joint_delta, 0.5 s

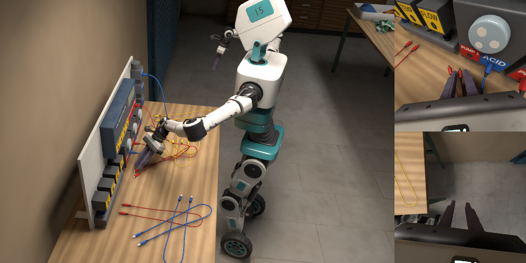R joints 132 90 -126 114 -92 81 -161, 415 -439 191, 25 2 -97, 10 -100 0, 32. L joints 76 63 -108 102 35 -75 114, 502 476 30, 37 53 -77, 82 -57 0, 22. Torso joints 388. Base. Camera -196 1679 1274, 25 -76 -59, -93 -35 6

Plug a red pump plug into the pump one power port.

L488493499487493511505478 B500500500
